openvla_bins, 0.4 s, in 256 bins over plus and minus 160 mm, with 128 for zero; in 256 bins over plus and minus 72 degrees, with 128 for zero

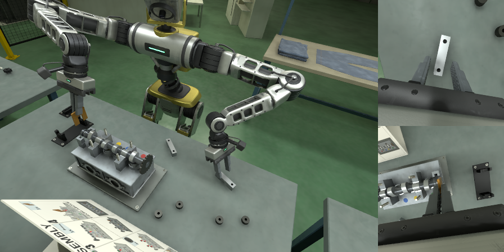R -371 -51 664, -21 86 46, -89 -37 28, 4. L 132 173 763, 19 89 41, -75 40 -52, 41. Base. Camera 681, 9 -73 -68

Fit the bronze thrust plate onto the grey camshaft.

133 148 136 128 128 128 0 128 128 128 128 128 128 96 128 128 128
